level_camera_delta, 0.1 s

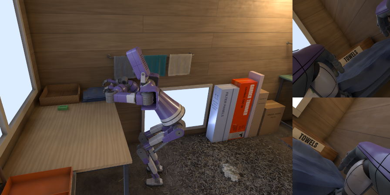R -422 774 2018, -64 77 7, -76 -64 9, 44, tips 15 17 124, 21 76 125, 4 77 125, -13 77 122. L -373 774 1842, -63 77 7, 76 64 -9, 44, tips 15 -17 125, 21 -77 126, 4 -76 125, -13 -77 122. Base. Camera 837, 1 40 92, 100 -2 0

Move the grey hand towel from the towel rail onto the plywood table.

R500500500500500500499t500500500i500500500m500500500r500500500 L499500499500500500499t500500500i500499500m500500500r500500500 B500500500
